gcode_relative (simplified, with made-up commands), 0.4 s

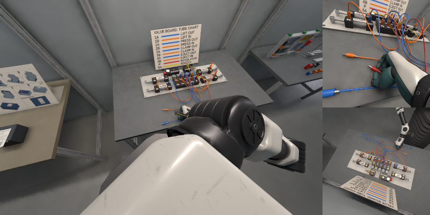R 188 -381 -4, 29 18 -94, 52 -85 0, 4, tips 17 33 106, 18 61 108, 6 44 75, -10 40 66, -21 39 59. Base. Head -45 60. Camera 36 -52 695, 35 -35 -87, -71 -71 0

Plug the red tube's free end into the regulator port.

G91 G1 X-2.7 Y0.0 Z0.2 A0.1 B-0.1 C-5.7 S2.0
M100 (thumb) 0.4 -0.4 -1.5
M100 (index) 0.8 -2.9 -1.6
M100 (middle) 0.0 -0.1 -2.7
M100 (ring) 0.0 0.6 -2.5
M100 (little) -0.1 -0.1 -1.2
